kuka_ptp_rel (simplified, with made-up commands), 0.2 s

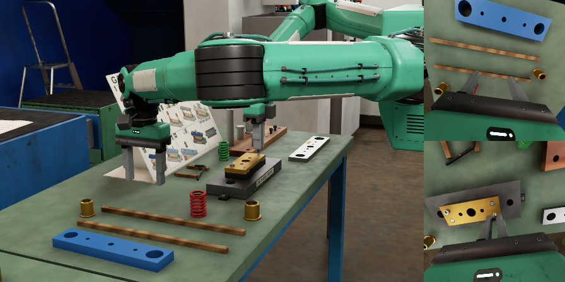R joints 103 25 -114 111 -86 68 -96, 498 -57 92, 0 0 -100, 0 -100 0, 12. L joints 99 59 -107 99 -87 80 -51, 595 371 121, 1 0 -100, 100 0 1, 68. Torso joints 650. Base. Camera -46 1349 513, 42 -87 -26, -90 -43 -3

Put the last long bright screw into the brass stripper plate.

R: PTP_REL {A1 -0.81, A2 -0.20, A3 -0.42, A4 -0.08, A5 -0.99, A6 -0.52, A7 0.41}
R: GRIP(0.3)
L: PTP_REL {A1 0.01, A2 0.03, A3 0.00, A4 0.05, A5 -0.01, A6 0.00, A7 0.02}
